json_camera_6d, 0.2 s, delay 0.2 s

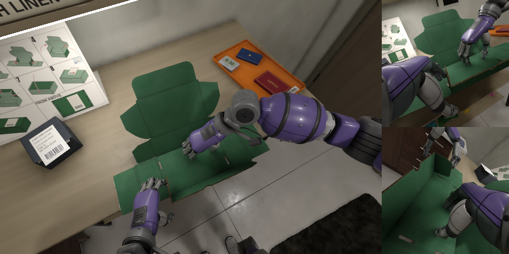R 38 83 616, 0 44 90, -94 31 -15, 50, tips 15 14 125, 21 79 126, 4 79 125, -13 80 121. L -68 201 528, 29 19 94, 30 91 -28, 72, tips 15 -3 124, 20 -91 125, 4 -90 125, -13 -90 122. Base. Camera 1500, -1 -47 -88
{"right": {"position": [0.038, 0.083, 0.616], "rotation": [0.345, 0.842, -0.414, -0.939, 0.309, -0.154], "gripper": 0.050, "thumb": [0.015, 0.014, 0.125], "index": [0.021, 0.079, 0.126], "middle": [0.004, 0.079, 0.125], "ring": [-0.013, 0.080, 0.121]}, "left": {"position": [-0.068, 0.201, 0.528], "rotation": [0.910, -0.358, -0.210, 0.296, 0.914, -0.280], "gripper": 0.072, "thumb": [0.015, -0.003, 0.124], "index": [0.020, -0.091, 0.125], "middle": [0.004, -0.090, 0.125], "ring": [-0.013, -0.090, 0.122]}, "base": [0.000, 0.000, 0.000]}

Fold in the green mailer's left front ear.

{"right": {"position": [0.040, 0.088, 0.626], "rotation": [0.346, 0.842, -0.415, -0.938, 0.310, -0.154], "gripper": 0.048, "thumb": [0.013, 0.017, 0.124], "index": [0.022, 0.083, 0.126], "middle": [0.004, 0.079, 0.125], "ring": [-0.013, 0.080, 0.121]}, "left": {"position": [-0.030, 0.205, 0.528], "rotation": [0.925, -0.342, -0.165, 0.246, 0.871, -0.425], "gripper": 0.073, "thumb": [0.015, -0.003, 0.124], "index": [0.021, -0.091, 0.125], "middle": [0.004, -0.090, 0.125], "ring": [-0.013, -0.090, 0.122]}, "base": [0.000, 0.000, 0.000]}
